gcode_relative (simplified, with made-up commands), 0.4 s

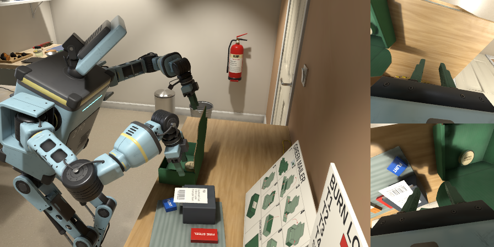R 581 -159 978, 24 20 -95, -6 98 19, 62. L 550 308 1018, 35 -2 -94, 2 100 -1, 36. Base. Camera 763 -1042 1605, -17 88 -45, 98 19 0

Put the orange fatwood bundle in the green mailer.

T1 G91 G1 X8.3 Y-91.9 Z12.3 A0.3 B-0.4 C3.1 S62.1
